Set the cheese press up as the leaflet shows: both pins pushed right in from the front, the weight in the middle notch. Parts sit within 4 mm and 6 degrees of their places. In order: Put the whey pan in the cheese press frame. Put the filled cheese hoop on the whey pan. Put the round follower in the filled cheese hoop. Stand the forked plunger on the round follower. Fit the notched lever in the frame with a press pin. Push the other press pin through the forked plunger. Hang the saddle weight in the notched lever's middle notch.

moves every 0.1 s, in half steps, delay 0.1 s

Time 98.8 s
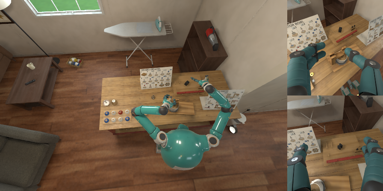C566 R640758415503557582600500496126t500425646i512574647m488574647e693766335 L563758358544557569585500447045t500532645i512469647m488470647e482773329

B510499523
B507500516
B504500509
hold
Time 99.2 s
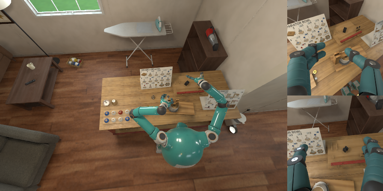C566 R631758422498557582600500503126t500425646i512574647m488574647e688766347 L557758360539557572588500452045t500532645i512469647m488470647e478774325

hold
hold
hold
hold
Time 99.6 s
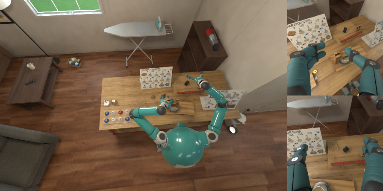C566 R631758422498557582600500503126t500425646i512574647m488574647e688766348 L557758360539557572588500453045t500532645i512469647m488470647e478773325

hold
B506502507
B515505518
B520507524
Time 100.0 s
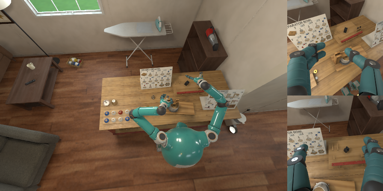C566 R628758423496557582600500504126t500425646i512574647m488574647e687766349 L556758360538557573589500454045t500532645i512469647m488470647e477774325

B515506518
hold
hold
hold
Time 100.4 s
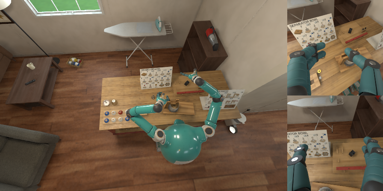C566 R618759432493558581600500508126t500425646i512574647m488574647e680767360 L548759366535558574591499458045t500532645i512469647m488470647e472774325

hold
hold
hold
hold
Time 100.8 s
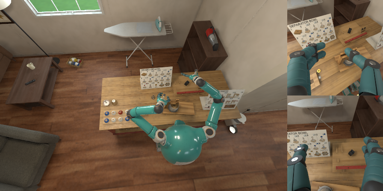C566 R619759430493557582600500508126t500425646i512574647m488574647e681766359 L549759364535557574591500458045t500532645i512469647m488470647e472774325

hold
hold
R499502503499498498500t500501500i500499500m500499500
R501508504499490485500t500509500i500491500m500491500
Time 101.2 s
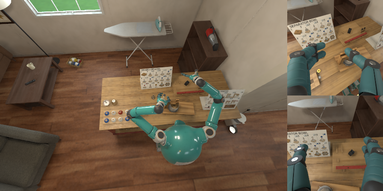C566 R619758430493557582600500508126t500425646i512574647m488574647e681766359 L549758364535557574591500457045t500532645i512469647m488470647e472773325

R505512507498478471500t500512500i500488500m500488500
R508522510496466455500t500511500i500489500m500489500
R509530512494456445500t500508499i500490499m500490499
R509536514493452441500t500507500i500489500m500489500
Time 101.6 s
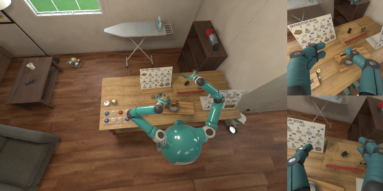C566 R620762431493561579593475528106t500437646i512561647m488561647e681766359 L549758364535557574591500457045t500532645i512469647m488470647e472773325

R511538513492448439500t500506500i500489500m500489500
R513540512492446439500t500506500i500488500m500488500
R516542513491444441500t500507500i500489500m500489500
R518544513490444446500t500508500i500489500m500489500e509502496
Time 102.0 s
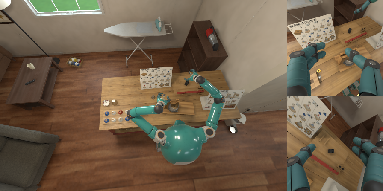C566 R623771434492570571556444561085t500445646i512547647m488547647e682767359 L549758364535557574591500457045t500532645i512469647m488470647e472773325

R519546510490442446500t500508500i500495500m500495500
R521548509491440448500t500509500i500495500m500495500
R521550509492438450500t500509500i500495500m500495500
R522552509491436452500t500509500
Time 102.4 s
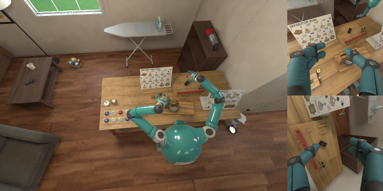C566 R627781436492578562501438578068t500455646i512540647m488540647e684768358 L549758364535557574591500457045t500532645i512469647m488470647e472773325

R522552509491434452500t500501500i500496500m500496500
R524556508489434455500t500509499i500490499m500490499
R524556506490432457500t500503500i500498500m500498500
R525558503491432459500t500511498i500495499m500495499e508512499
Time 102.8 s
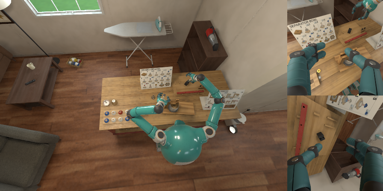C566 R632793437492585552444453569052t500463646i512532646m488532646e685772359 L549758364535557574591500457045t500532645i512469647m488470647e472773325

R527558503490430461500t500499500i500505500m500505500
R529558502489430464500
R529564502489430466500
R528562500490428467500
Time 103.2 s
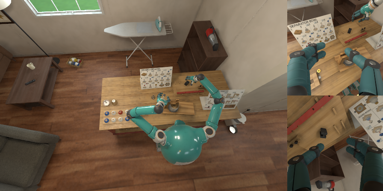C566 R638806437493591540408479532053t500464645i512535646m488535646e687775359 L549758364535557574591500457045t500532645i512469647m488470647e472773325

R530564500489426470500
R531564497488424473500
R531566497488424474500
R530568495489424476500e505520502
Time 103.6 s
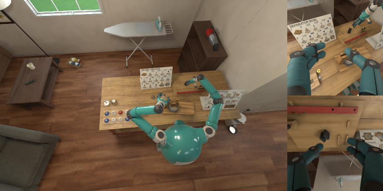C566 R644818437493595529401498485055t500463645i512536646m488536646e688781360 L549758364535557574591500457045t500532645i512469647m488470647e472773325

R531570492490424478500
R533568492489424481500
R533568492487422483500
R533572490488422485500
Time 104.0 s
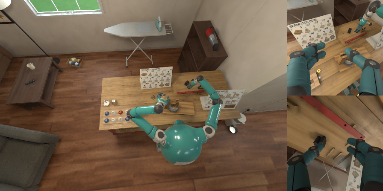C566 R651833435495598517425508434056t500463645i512536646m488536646e689786360 L549758364535557574591500457045t500532645i512469647m488470647e472774325

R532574488487422488500 L500500500
R531572486488424490500
R530570484488428492500
R525558486491440493500e500518500
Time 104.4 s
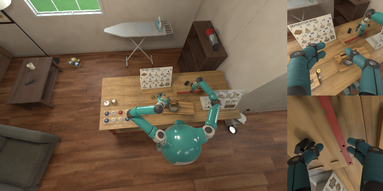C566 R657849432498600505475505403056t500463645i512536646m488536646e689794361 L549758364535557574591500457045t500532645i512469647m488470647e472773325

R518542491492456496500
R509520496496476500500
hold
hold
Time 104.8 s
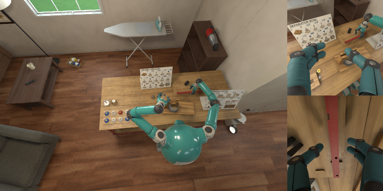C566 R662859429500600499509499400056t500463645i512536646m488536646e689797361 L549758364535557574591500457045t500532645i512469647m488470647e472773325

R500498500
hold
R501506502t500505500i500495500m500495500
R503520503502500499500
R503532503t500505500
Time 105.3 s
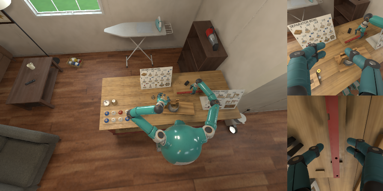C566 R662859430500600499508499400052t500465645i512534646m488534646e689797361 L549758364535557574591500457045t500532645i512469647m488470647e472773325

R503534503t500505500i500495500m500495500
R501530504t500505500i500495500m500495500
R500526500t500505500i500495500m500495500
R499520498t500505500i500495500m500495500
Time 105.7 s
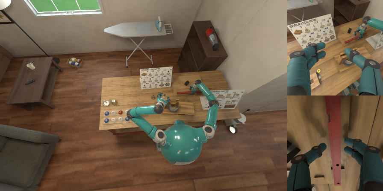C566 R662865430500600500508500400042t500470645i512529646m488529646e688801361 L549758364535557574591500457045t500532645i512469647m488470647e472773325

Rt500505500i500495500m500495500
Rt500505500i500495500m500495500
Rt500505500i500495500m500495500
Rt500505500i500495500m500495500
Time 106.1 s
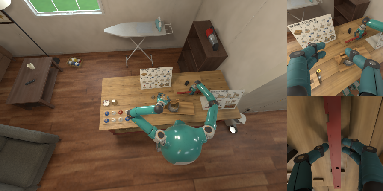C566 R662868430500600500508500400030t500476645i512524646m488524646e688802361 L549758364535557574591500457045t500532645i512469647m488470647e472773325

Rt500505500i500495500m500495500
Rt500501500i500499500m500499500
Rt500510497i500493498m500493498
Rt500520491i500486494m500486494
Rt500527487i500480492m500480492
Rt500525487
